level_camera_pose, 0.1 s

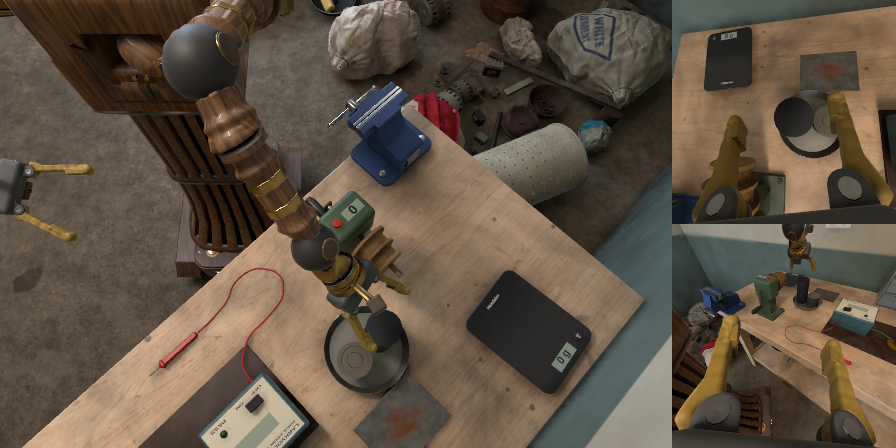R -433 766 315, 94 30 -14, -23 28 -93, 100. L 89 859 141, 56 74 -37, -53 -1 -84, 100. Camera 1057, 0 94 34, 100 0 0
R392692329594530486477528407100 L522715285556574463447499416100

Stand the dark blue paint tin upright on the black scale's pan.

R392691329594530486477528407100 L522717283558575469452500412100
